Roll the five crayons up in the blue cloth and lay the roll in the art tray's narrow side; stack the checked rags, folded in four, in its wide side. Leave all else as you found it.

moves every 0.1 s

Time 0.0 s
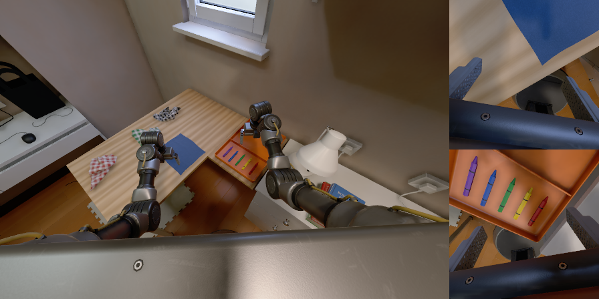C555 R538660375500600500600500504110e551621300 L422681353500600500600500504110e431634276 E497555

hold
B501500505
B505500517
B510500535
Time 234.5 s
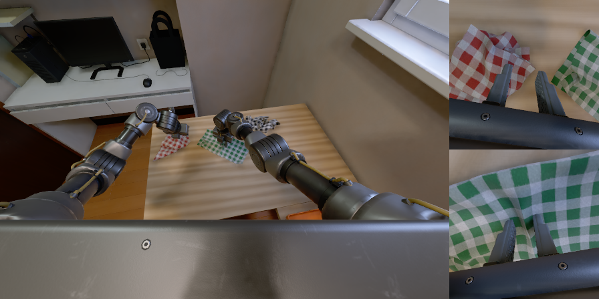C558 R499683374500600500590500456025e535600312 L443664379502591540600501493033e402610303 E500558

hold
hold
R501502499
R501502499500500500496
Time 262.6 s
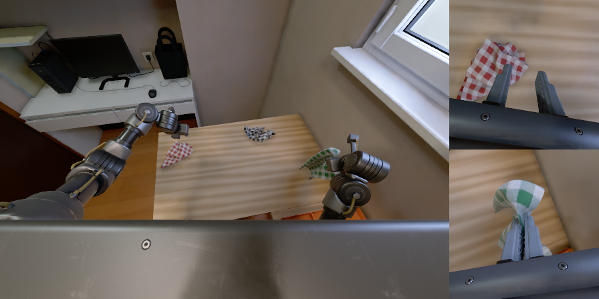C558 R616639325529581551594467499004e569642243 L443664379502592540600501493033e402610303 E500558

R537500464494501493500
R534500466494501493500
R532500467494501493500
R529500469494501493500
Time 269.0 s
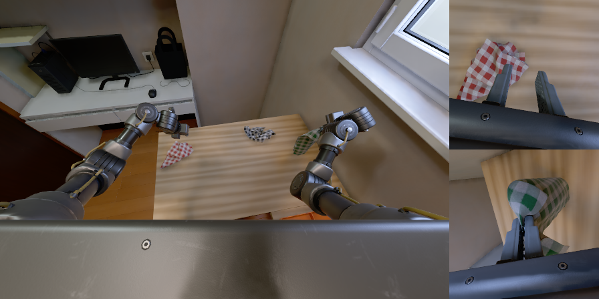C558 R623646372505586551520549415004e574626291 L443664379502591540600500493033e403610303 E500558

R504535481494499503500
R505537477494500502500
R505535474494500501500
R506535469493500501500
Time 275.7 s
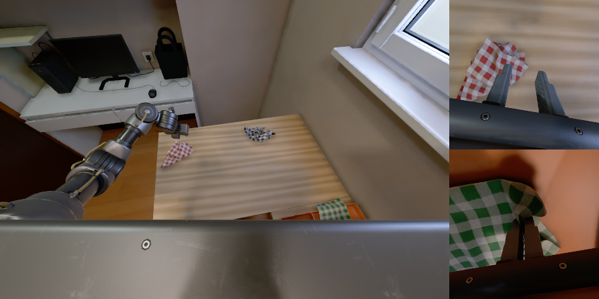C558 R647707242500600500519500402004e570642241 L443664379502591540600501493033e403610303 E500558

hold
R500500500
hold
hold
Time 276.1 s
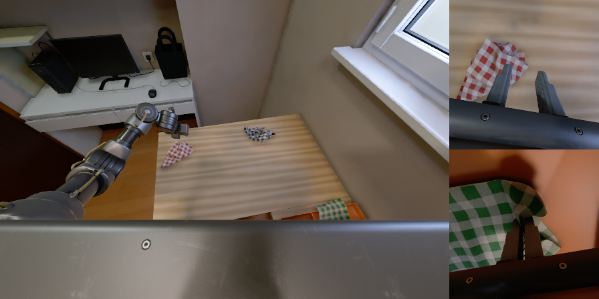C558 R647707242500600500519500402004e570642241 L443664379502591540600501493033e402610303 E500558

hold
hold
R501500496501500501500
R502501492502500501500
R502502493
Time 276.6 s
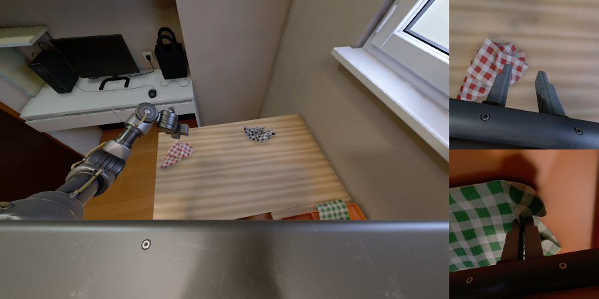C558 R647707241500600502519502402004e571642242 L443664379502591540600501493033e402610303 E500558

R501503497500500500510
R500502497500500500505
R500501496500500500507
R501501496
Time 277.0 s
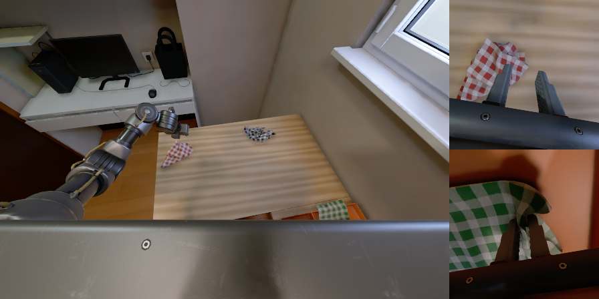C558 R647708239500600502519502402015e571642242 L443664379502591540600500493033e403610303 E500558

R501501496500500500509
R501501495
R501501494499500500507
R501501494
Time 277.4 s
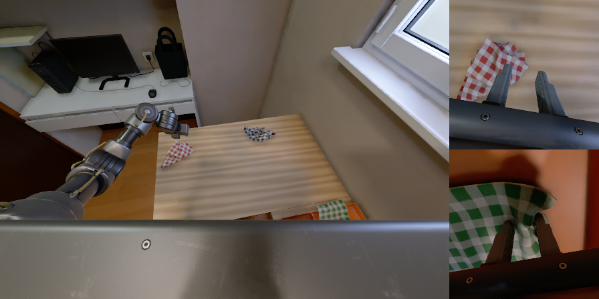C558 R648708237500600502519502402029e572642242 L443664379502591540600501493033e403610303 E500558

R502501493500500500508
R502501494
R501501494500500500508
R501501495
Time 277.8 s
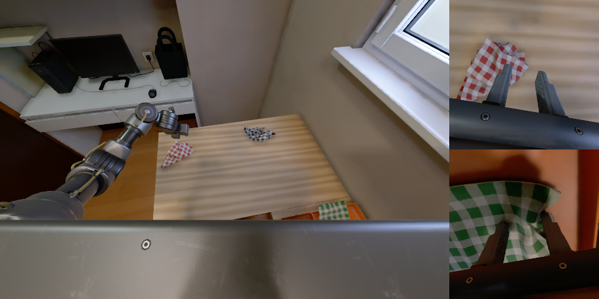C558 R648708235500600502519502402045e572642242 L443664379502591540600501493033e402610303 E500558

R501501494500500500507
R501501495
R501501496500500500508
R501501497
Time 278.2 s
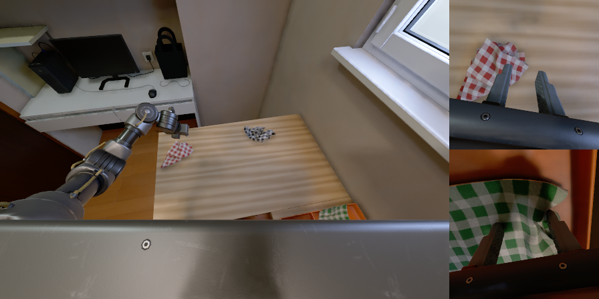C558 R649708234500600502519501402060e573642241 L443664379502591540600501493033e403610303 E500558

R500501497
R500501498
R500499499
R499490501
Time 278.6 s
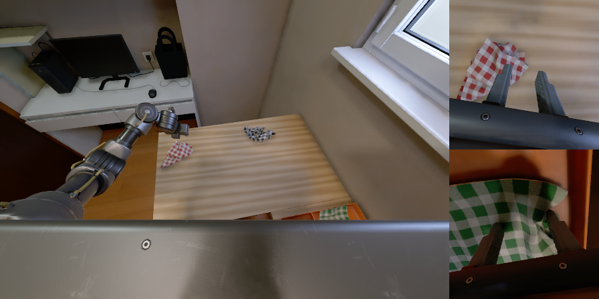C558 R649707233500600501519501402060e572642241 L443664379502591540600501493033e402610303 E500558

R498479502499500500500
R498473504
R498474504499500500500
R499483502
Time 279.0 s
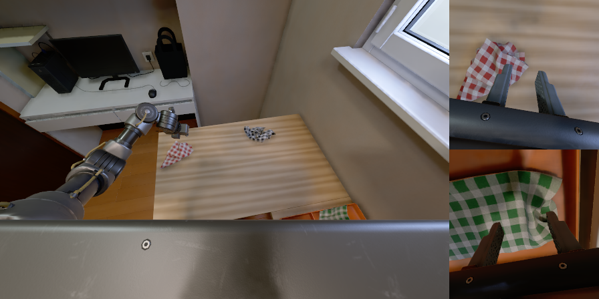C558 R648698234501600500519500402060e571642237 L443664379502591540600501493033e402610303 E500558

hold
R500500500
hold
hold
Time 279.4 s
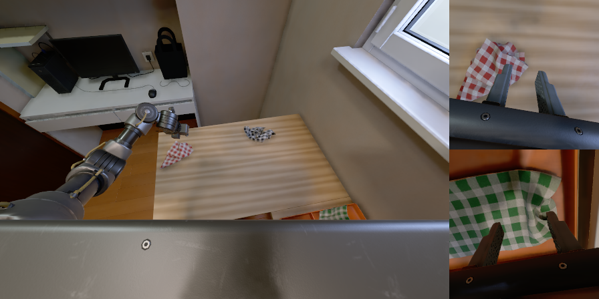C558 R648697234500600500519500402060e570642237 L443664379502591540600501493033e402610303 E500558

R498497505501500499497
R496493511501500498496
R492489519502500497500
R489485526502500496496
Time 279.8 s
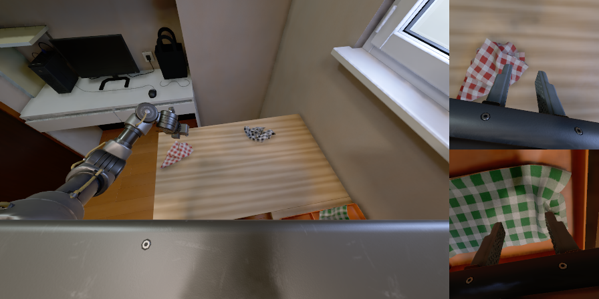C558 R646694238503600501519501402056e568642237 L443664379502591540600501493033e402610303 E500558

R486483533503500495500
R484484535503500495500
R483487535503500495500
R484491534503500495496
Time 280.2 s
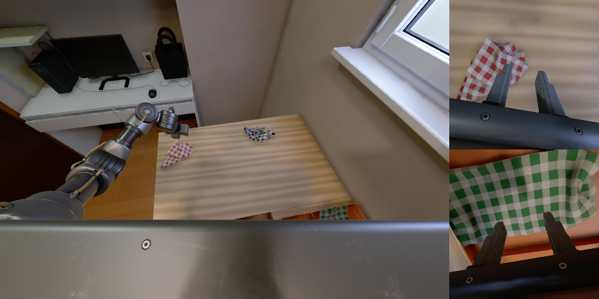C558 R639687254511599505519503402048e559642237 L443664379502591540600501493033e403610303 E500558

R483496533502500495500
R481500532501500494496
R479503533500500493500
R477504535500500492495
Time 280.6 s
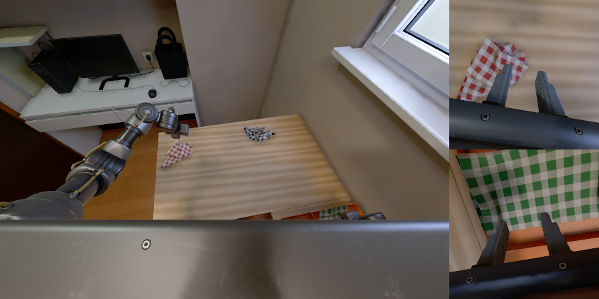C558 R633687266518598506519502402044e554641227 L443664379502592540600501493033e402610303 E500558

R477505534501500492500
R479505529501500493497
R483504523501500495500
R489503515500500496500
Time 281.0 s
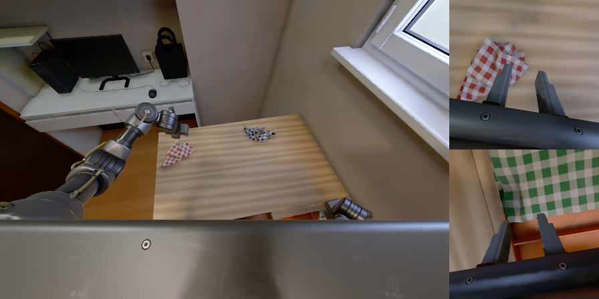C558 R624689277528596506519500402036e573636207 L443663379502591540600501493033e402610303 E500558

R494502509
hold
hold
hold
